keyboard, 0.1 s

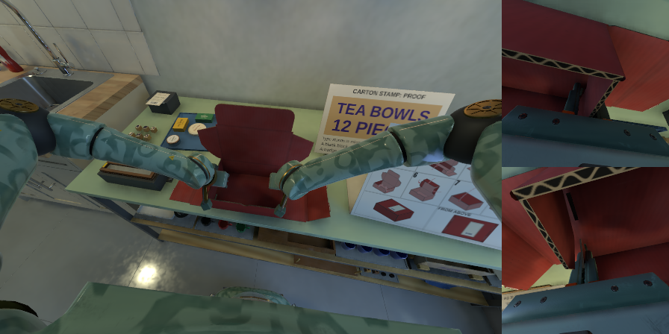R 119 507 319, 8 87 48, -99 0 16, 2. L -122 522 342, 8 90 43, -99 1 17, 19. Base. Head 6 52. Camera 540, 0 78 62, 100 0 0

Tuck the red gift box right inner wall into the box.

R> x2 L> x1
